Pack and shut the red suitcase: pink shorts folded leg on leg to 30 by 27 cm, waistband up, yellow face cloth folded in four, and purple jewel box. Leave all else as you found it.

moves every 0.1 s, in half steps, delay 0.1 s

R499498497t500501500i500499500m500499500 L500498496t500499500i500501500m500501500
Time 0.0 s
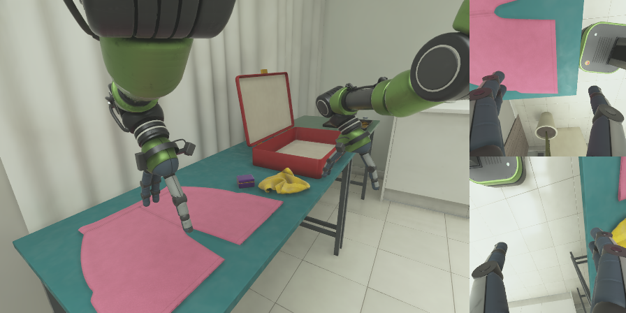C519 R586580417500600500431500572126t500425646i512574647m488574647e592502348 L464565356500600500569500428126t500575645i512426647m488426647e489480296

R500498504506504499500t500509500i500491500m500491500 L502498497500498500500t500491500i500509500m500509500
R499498513511510497500t500512500i500488500m500488500 L502500497502496501500t500488500i500512500m500512500
R498496522517514496500t500511500i500489500m500489500 L505500496501494503500t500489500i500511500m500511500
R498496527519518496500t500510499i500490499m500490499 L505500496502492504500t500489500i500511500m500511500
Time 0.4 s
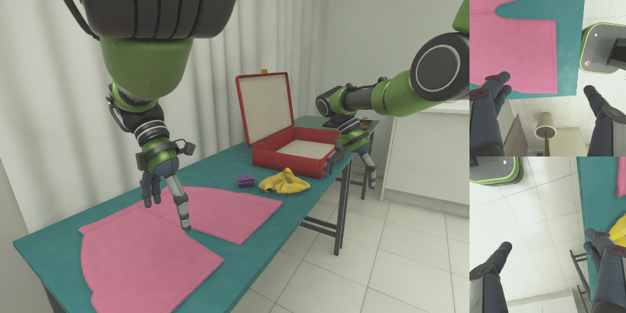C519 R585580419501600503433498574111t500435646i512564647m488564647e591502348 L464565356500600500570500429112t500565646i512436647m488436647e489480296

R496494528522520495500t500511500i500489500m500489500 L507500497502492504500t500489500i500511500m500511500
R497494531523522493500t500511500i500489500m500489500 L507500497503492502500t500489500i500511500m500511500
R497492531525522494500t500512500i500488500m500488500 L508502495502492501500t500489500i500511500m500511500
R497492531524522496500t500511500i500489500m500489500 L508500495501490503500t500489500i500511500m500511500
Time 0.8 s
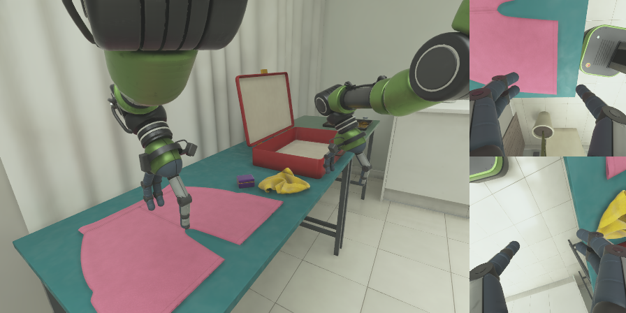C519 R585579424505599515442491581086t500447646i512551647m488551647e591501348 L465566356498600501573502432087t500553646i512449647m488449647e490482294

R497490531525524497500t500511500i500489500m500489500 L507500497501490503500t500489500i500511500m500511500
R497490531525526497500t500511500i500488500m500488500 L508500498502490504500t500489500i500511500m500511500
R499488532525528497500t500512500i500488500m500488500 L509502496503490502500t500489500i500512500m500512500
R497486531525528497500t500504499i500497499m500497499 L510502495503490502500t500496499i500503499m500503499
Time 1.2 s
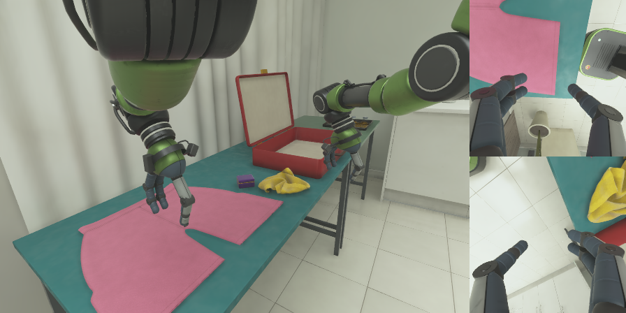C519 R585578430510596528453480586059t500461646i512538647m488538647e591501348 L466566356496600501577504436061t500540646i512461647m488461647e491484292

R499484532525530497500t500517497i500488498m500488498 L508500495502490504500t500484497i500512498m500512498
R497484531527530498500t500504499i500497499m500497499 L508500495502488504500t500497500i500502500m500502500
R498484529526532500500t500515496i500488498m500488498 L510500495501488503500t500485497i500512498m500512498
R496482528526532500500t500496501i500501501m500501501 L510498495502488501500t500503501i500500501m500500501
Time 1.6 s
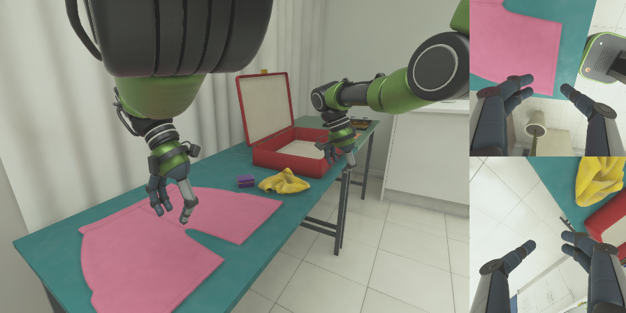C519 R585576436517591539467468589039t500473644i512529646m488529646e590501348 L468566356494600502581506441042t500529645i512470646m488470646e493486290

R498482527526534500500 L511498493502488501500
R498480527527534502500 L511498493503488502500i500496501m500496501
R497480524527536502500 L511500493503488502500
R498478522526536504500 L511498493502488501500
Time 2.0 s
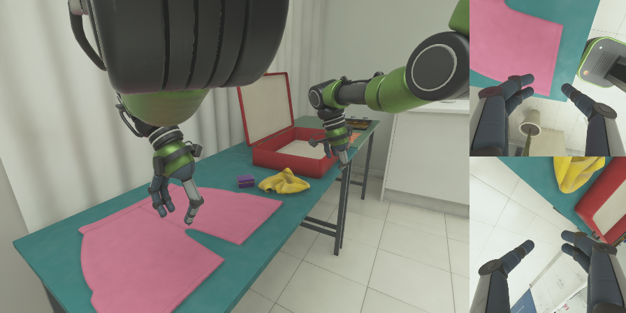C519 R584573441525584547485455588042t500470645i512529646m488529646e590501348 L469566356493600503584507447043t500531645i512470647m488470647e495489287

R497478520526538504500i500501500m500501500 L511498493502488501500
R498478518525538506500 L511498493502488501500
R497480517525540506500 L511498493502488501500
R498480515524540508500 L514498490502488501500
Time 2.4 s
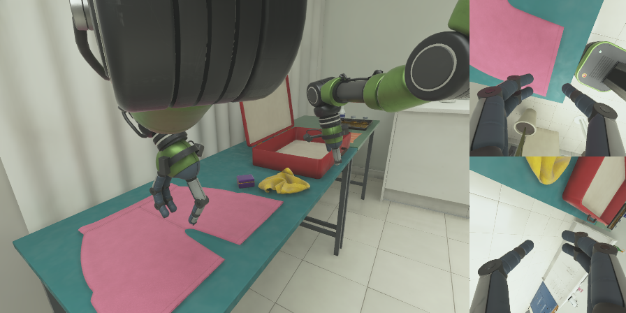C519 R584570445534578552505443582044t500469645i512530647m488530647e589501348 L471566355492600503588509453045t500531645i512470647m488470647e496491285

R495480511524540508500 L512496491502488501500
R496480510522540509500 L515496491502486501500
R493482507522540509500 L515496491502486501500
R494482506523542512500 L515496491502486501500
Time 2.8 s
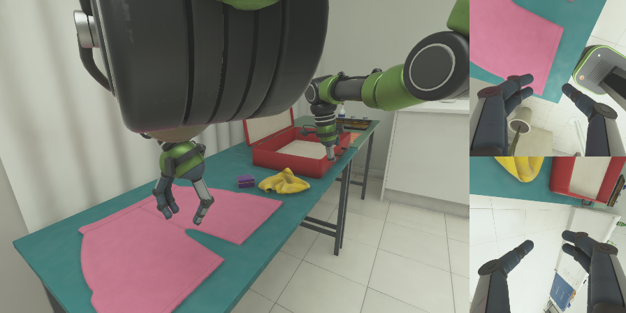C519 R584567448543573553525433570044t500469645i512530647m488530647e589501348 L473566354491600503591509460045t500531645i512470647m488470647e498494282

R492482505522542514500 L516496489502488501500
R492484502519544514500 L515496488500488500500
R488486500519542514500 L516494489500488500500
R489486498518544516500 L516494489501486498500
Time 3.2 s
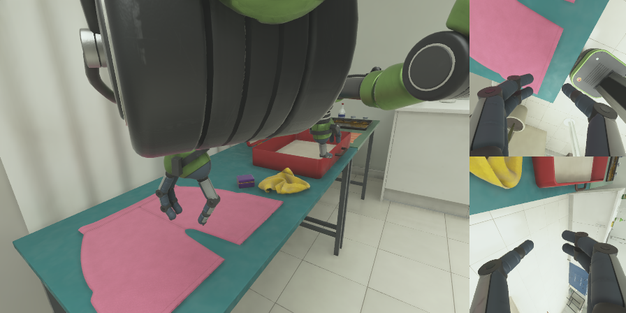C519 R583564449551570550546429553044t500469645i512530647m488530647e588501348 L476566353490599503594510466045t500531645i512470647m488470647e500496279

R488488497518542516500 L516494489501486498500
R486488496517544518500 L516494486501486498500
R483488494514542518500 L516494486501488498500
R481490493513542520500 L517494484501488498500
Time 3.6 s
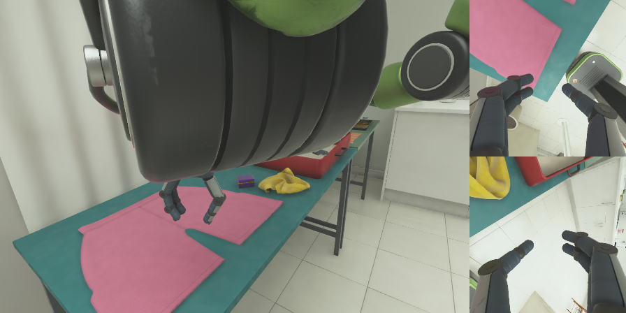C519 R581563449556570544563429532044t500469645i512530647m488530647e588501348 L479565351491600503596509474045t500531645i512470647m488470647e502498276

R479492492513542520500 L517494487501488498500
R478492491513542520500 L518494486501488498500
R476494490512542522500 L518492486501488498500
R474494489511542524500 L517490484501488498500
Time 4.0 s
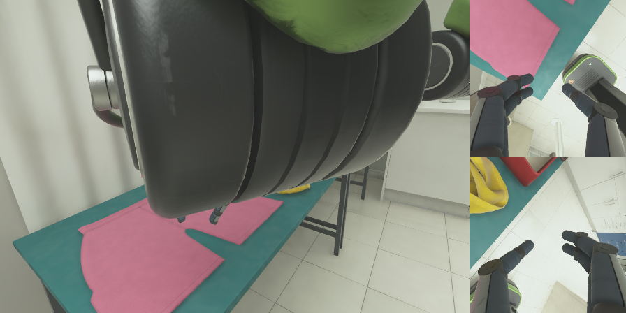C519 R577562448558574535576436510044t500469645i512530647m488530647e587501348 L482564349492600503598509480045t500531645i512470647m488470647e503500272

R472494488509542524500 L518492486501488498500
R470494488509540524500 L518492486501488498500
R467494489509540524500 L518492486499488497500
R466496491507540526500 L517492484499488497500
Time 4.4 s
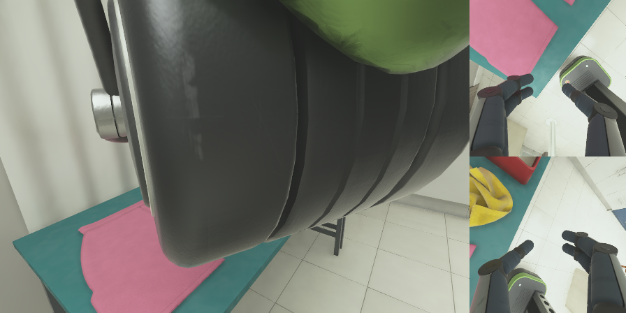C519 R572561446554580526584447488044t500469645i512530647m488530647e586501348 L484563348492600502599508487045t500531645i512470647m488470647e505502269

R464496489506538525500 L517490484499488497500
R462496488505538526500 L517490484499490497500
R461494490505536526500 L518490486499490497500
R460494489505536526500 L518490486499490497500
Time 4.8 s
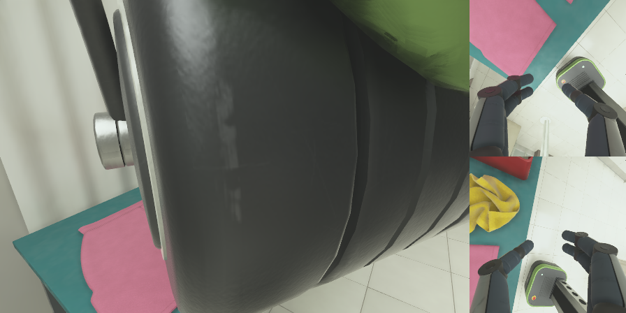C519 R566561445547587517586460468044t500469645i512530647m488530647e586501348 L487562345494600501600506494045t500531645i512470647m488470647e507503266

R459492491502534527500 L518490486499490497500
R459492491502534527500 L518490483499490497500
R459492494500532526500 L518492483500490496500
R458492492500532526500 L517490484500490496500
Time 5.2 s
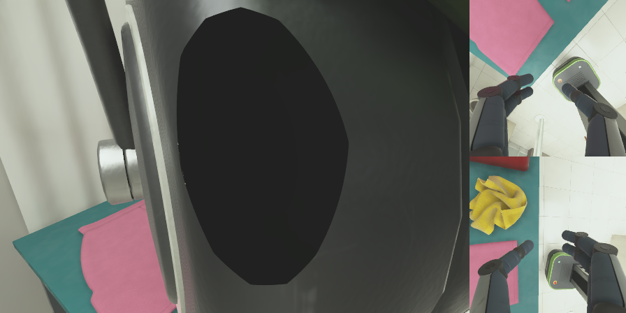C519 R558560443534593509582475448044t500469645i512530647m488530647e585501348 L491560343495600501600505500045t500531645i512470647m488470647e509505262

R458492492500530526500 L517490484500492496500
R458490492500530526500 L517490484499492497500
R458490492500528526500 L516490486499492497500
R459488494499528525500 L516490486499492497500
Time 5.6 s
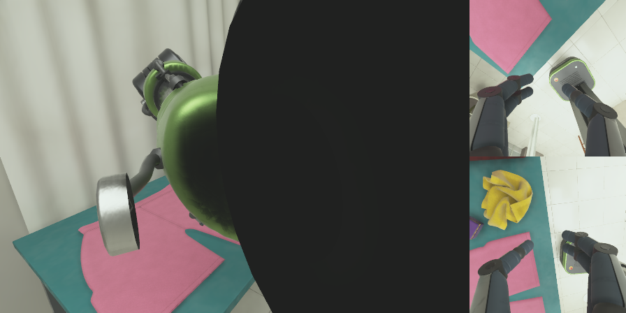C519 R552560442523597504576485436044t500469645i512530647m488530647e585500348 L493559341497600500600503504045t500531645i512470647m488470647e509505260

R458488495499526525500 L516490486499492497500
R460486496499524525500 L514492485499492497500
R460486496499522525500 L513490487499492497500
R463486496498522522500 L513492487499494497500
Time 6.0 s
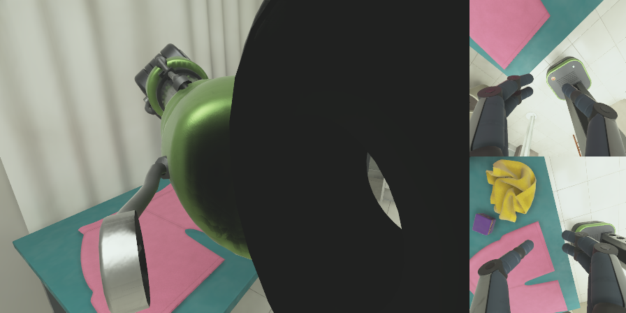C519 R545558442510600501567494426044t500469645i512530647m488530647e584500348 L496557339499600500600501509045t500531645i512470647m488470647e511506258

R472490496498518518500 L512492489501496498500
R483492497 L508496491501498498500
hold
hold
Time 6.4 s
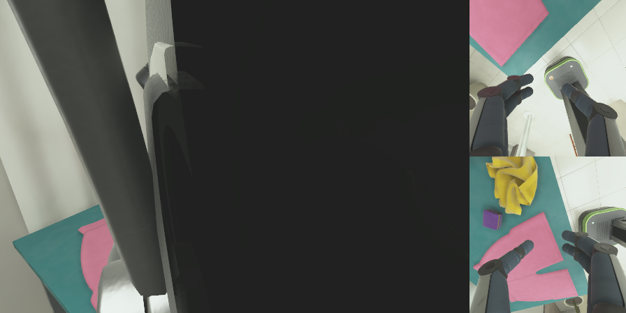C519 R540557442500600500560499420044t500469645i512530647m488530647e584500348 L497556338500600500599500511045t500531645i512470647m488470647e512507256

R499498497
hold
hold
hold
R500496496 L500498496
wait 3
L499498497
B502497505
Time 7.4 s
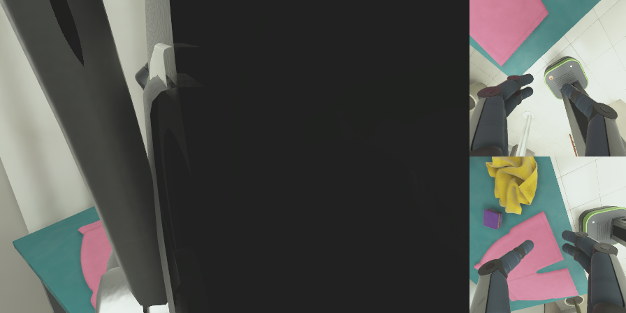C519 R540556442500600500560500420044t500469645i512530647m488530647e584501348 L497556338500600500599500511045t500531645i512470647m488470647e512507255

B504491514
B507485524
R502500501 B510479533
B514473542
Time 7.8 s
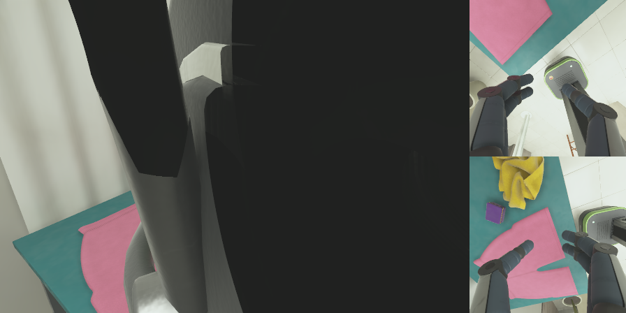C519 R533556443500600500564500423044t500469645i512530647m488530647e582501351 L495556338500600500599500516045t500531645i512470647m488470647e513507257

B517468551
B520464559
B522460566
B524456572
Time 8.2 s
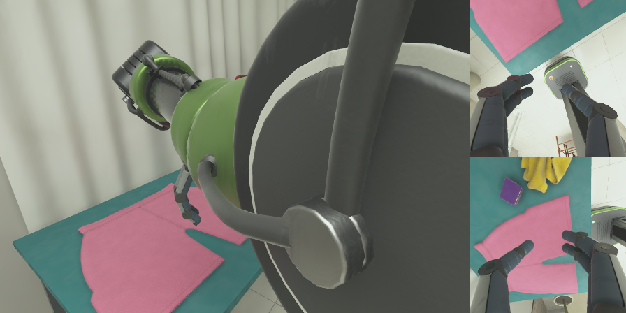C519 R506556451500600500576500435044t500469645i512530647m488530647e570501369 L487556341500600500594500533045t500531645i512470647m488470647e519507264

B526453576
B527451580
B528449584
B529448586
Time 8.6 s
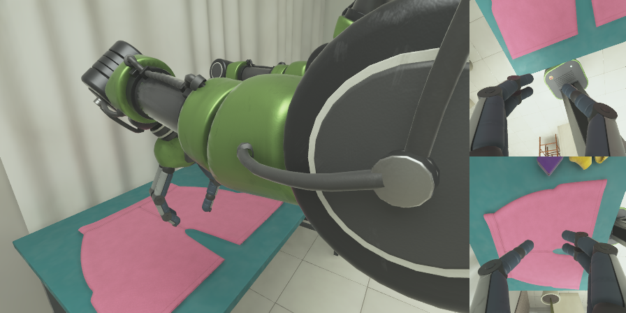C519 R475556453500600500587500451044t500469645i512530647m488530647e556501383 L478556341500600500586500551045t500531645i512470647m488470647e524507270

B530448586
B530448586
B529449585
B528450582
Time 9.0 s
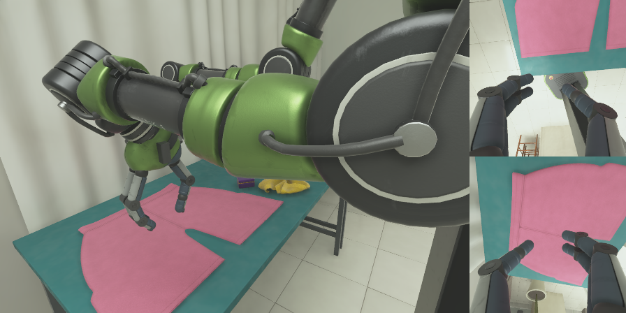C519 R436556447500600500597500474044t500469645i512530647m488530647e532501399 L467556339500600500571500571045t500531645i512470647m488470647e528507282

B527453578
B525455573
B523459568
B520462561
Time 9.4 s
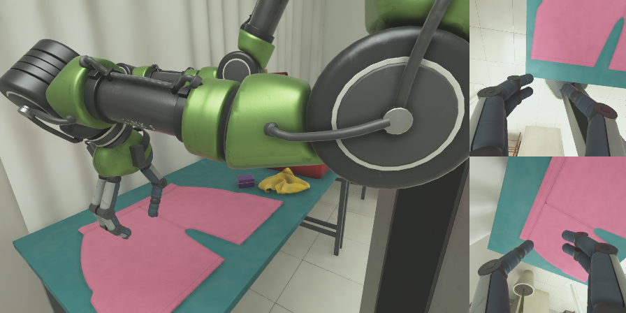C519 R400556432501600500600499498044t500469645i512530647m488530647e502501409 L456556334500600500552500586045t500531645i512470647m488470647e530507295

B517467554
B514472545
B512478536
B509483527
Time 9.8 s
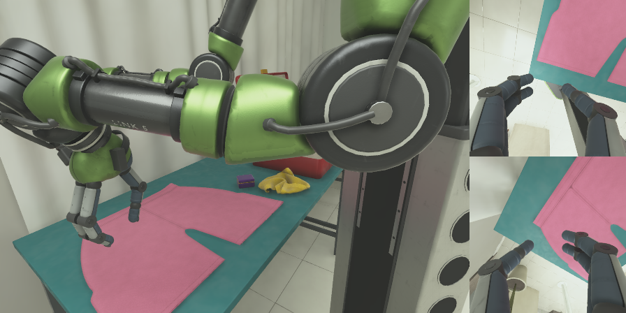C519 R384557421501600500599499511044t500469645i512530647m488530647e489501410 L451556331500600500541500591045t500531645i512470647m488470647e530507301

B505489518
hold
hold
hold
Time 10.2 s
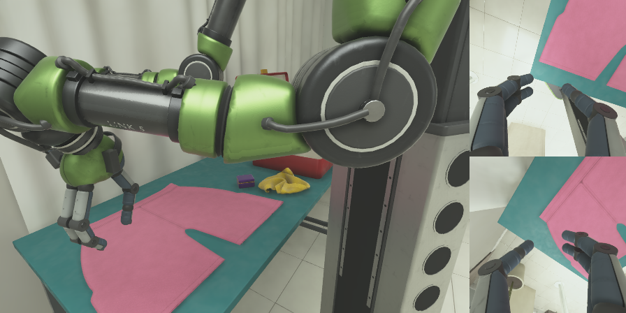C519 R378557416501600500599499515044t500469645i512530647m488530647e482501411 L449556330500600500537500593045t500531645i512470647m488470647e529507303

hold
hold
hold
hold
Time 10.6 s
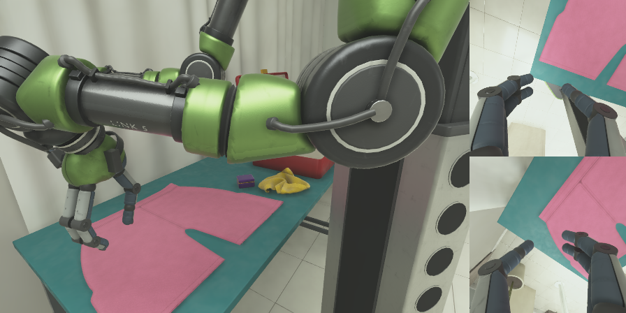C519 R379556416500600500599500515044t500469645i512530647m488530647e482501411 L450556329500600500537500593045t500531645i512470647m488470647e529507303

hold
hold
hold
R504500498 L504502498
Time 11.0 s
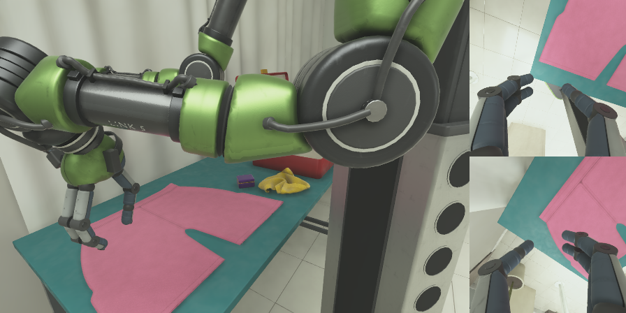C519 R379556416500600500599500515044t500469645i512530647m488530647e482501411 L450556330500600500537500593045t500531645i512470647m488470647e529507303

R501510498e496510500 L501510498e496510500
R501524498e496524500 L501526498e496526500
R501540498e496542500 L501542498e497542501
R503556499e497550501 L503556499e497552501
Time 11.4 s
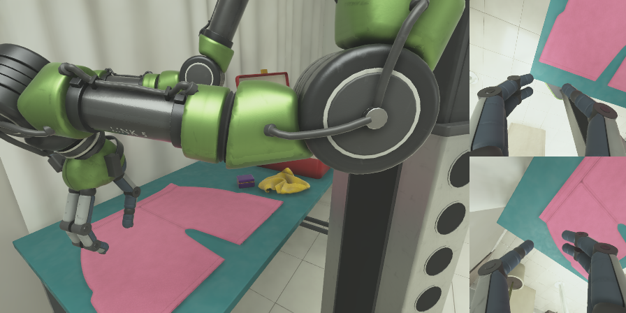C519 R379559416500600500599500515044t500469645i512530647m488530647e482502411 L450559330500600500537500593045t500531645i512470647m488470647e529508303

R503562499e497554501 L503562499e497554501
R503564499e497554501 L503564499e497554501
R503558499e497554501 L503558499e497554501
R503554499e497554501 L503556499e497554501
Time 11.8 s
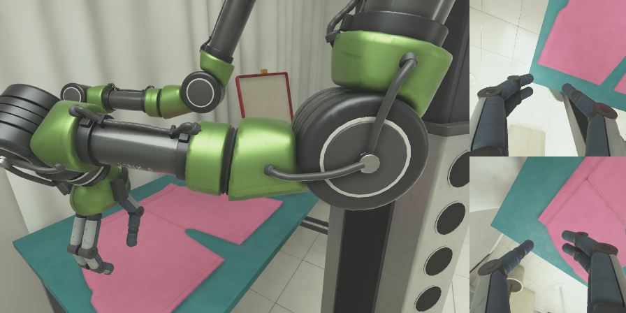C519 R379569416500600500599500515044t500469645i512530647m488530647e482511411 L450569330500600500537500593045t500531645i512470647m488470647e529517303

R503550499e497554501 L503552499e497554501
R503550499e497554501 L503552499e497554501
R503552499e497554501 L503552499e497554501
R503552499e497554501 L503552499e497554501
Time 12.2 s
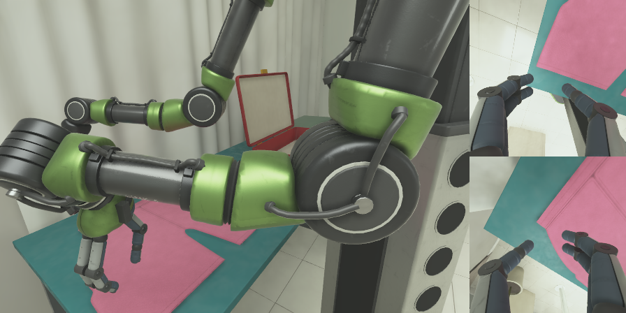C519 R379578416500600500599500515044t500469645i512530647m488530647e482520411 L450578330500600500537500593045t500531645i512470647m488470647e529526303

R503552499e497554501 L503552499e497554501
R503550499e497554501 L503552499e497554501
R503544499e497554501 L503546499e497554501
R503532499e497548501 L501534498e496548500
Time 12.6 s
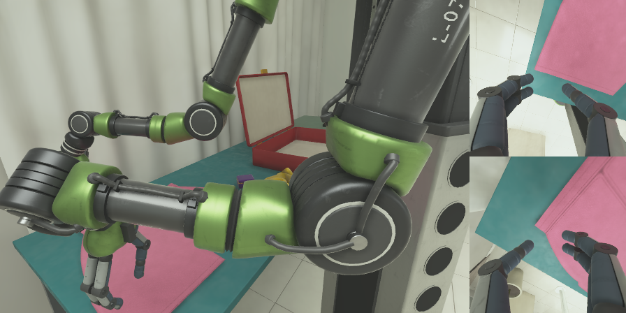C519 R379587416500600500599500515044t500469645i512530647m488530647e482529411 L450587330500600500537500593045t500531645i512470647m488470647e529535303

R501518498 L501518498
L501506498
hold
hold
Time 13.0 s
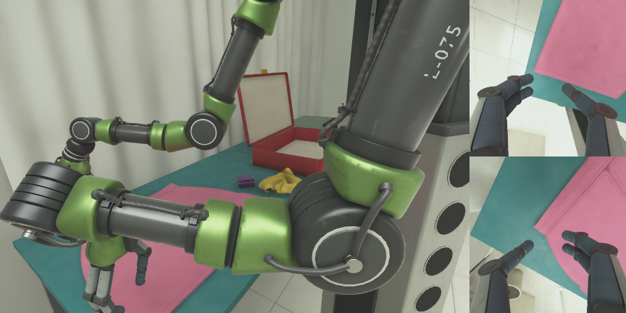C519 R378590416500600500599500515044t500469645i512530647m488530647e482535411 L450590330500600500537500593045t500531645i512470647m488470647e529541303

R504500498 L503502499
R503506499500498500500 L503508499
R504516500 L503518499
R504528500500496500500 L502530501
R506536499500494500500 L502538504500502500500
